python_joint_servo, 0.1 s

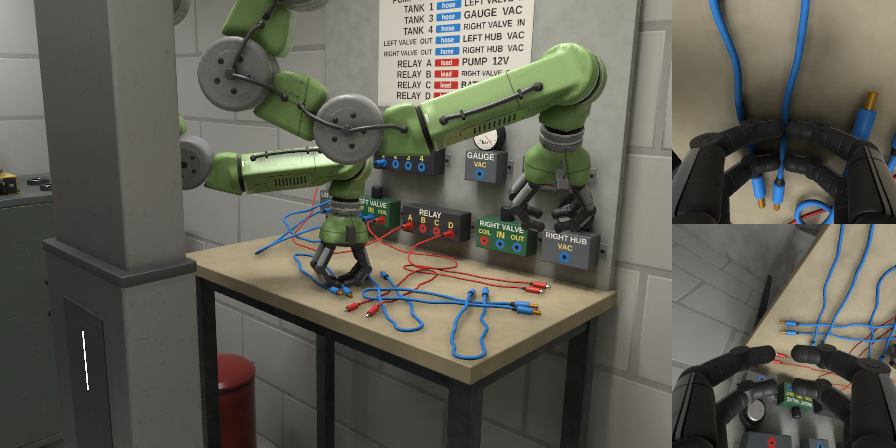R joints 49 -30 83 58 155 135 -37, 406 -418 178, 33 24 -91, -58 82 0, 13, tips 18 -15 130, 18 14 130, -18 15 130, -18 -14 130. L joints -40 -18 40 74 44 -124 -123, 335 -19 -2, -6 3 -100, 90 -44 -7, 1, tips 19 8 131, 18 -8 132, -18 -10 132, -18 7 131. Torso joints 819. Base. Camera -517 -888 395, 68 70 -21, 72 -70 0
right.servo_j([0.855, -0.532, 1.448, 1.008, 2.703, 2.352, -0.638])
right.gripper.move(0.013)
right.move_thumb(0.018, -0.015, 0.130)
right.move_index(0.018, 0.014, 0.130)
right.move_middle(-0.018, 0.015, 0.130)
right.move_ring(-0.018, -0.014, 0.130)
left.servo_j([-0.690, -0.322, 0.702, 1.296, 0.768, -2.163, -2.148])
left.gripper.move(0.001)
left.move_thumb(0.019, 0.008, 0.131)
left.move_index(0.018, -0.008, 0.132)
left.move_middle(-0.018, -0.010, 0.132)
left.move_ring(-0.018, 0.007, 0.131)
torso.move(0.819)
base.move(0.000, 0.000, 0.000)

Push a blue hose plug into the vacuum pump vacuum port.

right.gripper.move(0.014)
right.move_index(0.018, 0.015, 0.130)
right.move_middle(-0.018, 0.014, 0.131)
right.move_ring(-0.018, -0.015, 0.130)
left.servo_j([-0.668, -0.309, 0.693, 1.288, 0.762, -2.158, -2.173])
left.gripper.move(0.000)
left.move_thumb(0.019, -0.004, 0.123)
left.move_index(0.018, 0.011, 0.119)
left.move_middle(-0.018, 0.010, 0.119)
left.move_ring(-0.018, -0.010, 0.119)
